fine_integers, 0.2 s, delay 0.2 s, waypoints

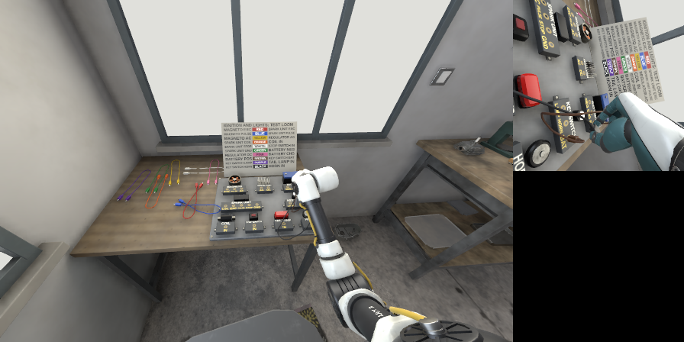R 544 -348 120, 18 -42 -89, 92 39 0, 1, tips 14 35 125, 16 56 126, 7 45 63, -10 43 56, -22 41 51. Base. Camera 92 -10 666, 74 -20 -64, -25 -97 2
54433,-34764,12025,14986,22756,-3670,96,1398,3479,12452,1590,5640,12587,655,4508,6283,-999,4272,5576,-2170,4145,5081,0,0,0

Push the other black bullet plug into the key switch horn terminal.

54517,-34744,12288,15192,22967,-3464,0,1599,4879,12024,1806,4235,12080,650,4503,6334,-1004,4261,5583,-2132,4144,5084,1,-2,-1
